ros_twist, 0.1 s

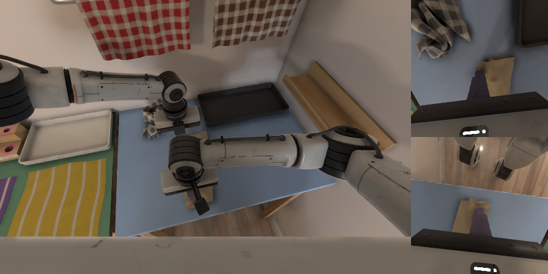R 304 37 14, 0 0 -100, -22 98 0, 0. L 484 82 13, -3 -1 -100, 23 -97 0, 0. Base. Head 0 56. Camera 140 0 574, 56 0 -83, 0 -100 0

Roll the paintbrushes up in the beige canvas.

right_twist: {linear: {x: -0.004, y: 0.028, z: 0.001}, angular: {x: 0.00, y: 0.00, z: 0.00}}
right_gripper: {position: 0.000}
left_twist: {linear: {x: -0.004, y: 0.026, z: 0.000}, angular: {x: 0.00, y: 0.00, z: 0.00}}
left_gripper: {position: 0.000}
cmd_vel: {linear: {x: 0.000, y: 0.000}, angular: {z: 0.00}}
head: {pan: 0.00, tilt: 0.00}
